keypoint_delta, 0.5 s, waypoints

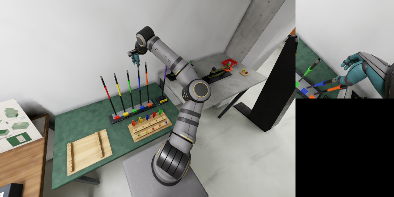R -67 381 600, 0 100 0, -44 0 90, 28, tips 13 19 104, 20 59 105, 5 60 105. Base. Camera 824, 0 76 65, 100 0 0

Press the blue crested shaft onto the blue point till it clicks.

R502511511501500496497499504t500500500m499500501 B500499500
